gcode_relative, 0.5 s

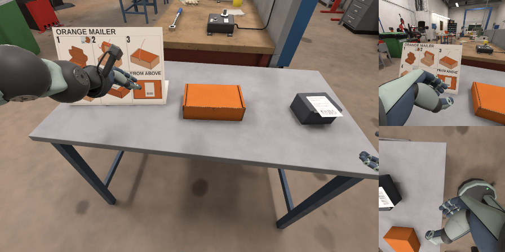R 458 -429 130, 69 69 -19, -27 1 -96, 53, tips 13 7 104, 18 72 105, 3 72 105, -10 72 103. L 522 214 222, 50 -55 -66, -74 -67 0, 20, tips 12 -23 104, 17 -56 105, 3 -56 105, -10 -56 102. Base. Camera 128 13 496, 68 8 -73, 13 -99 0

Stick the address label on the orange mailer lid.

T1 G91 G1 X1.8 Y-2.6 Z-2.5
T2 G91 G1 X2.0 Y-3.5 Z-0.3
M100 (base) 60.8 -85.1 2.9
